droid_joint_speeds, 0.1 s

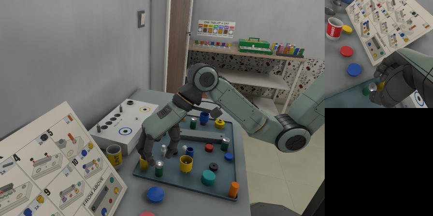R joints -7 18 109 13 -92 -17, 632 137 882, 0 0 -100, 87 49 0, 35, tips 20 29 149, 31 83 150, 8 83 150, -13 48 80. Torso joints 594. Base. Camera 581 572 1291, 10 -87 -49, -99 -13 4

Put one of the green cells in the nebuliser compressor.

[0.00, -0.06, -0.08, 0.00, 0.13, -0.03, 0.69, 0.000, 0.000, 0.000, 0.000, 0.000, 0.000, 0.000, 0.000, 0.000, 0.000, 0.000, 0.000, 0.000, 0.000, 0.000, 0.00]
